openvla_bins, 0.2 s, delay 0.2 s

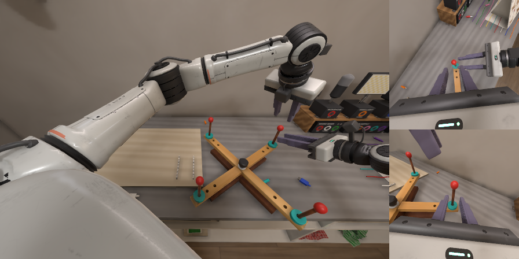R 386 37 559, -39 -15 91, 90 -28 34, 35. L 325 -54 472, 40 47 79, 59 52 -61, 38. Base. Head 36 40. Camera 529, 0 -77 -64

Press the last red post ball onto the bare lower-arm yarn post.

124 126 138 127 128 127 69 128 128 128 128 128 128 75 128 128 128 128 128
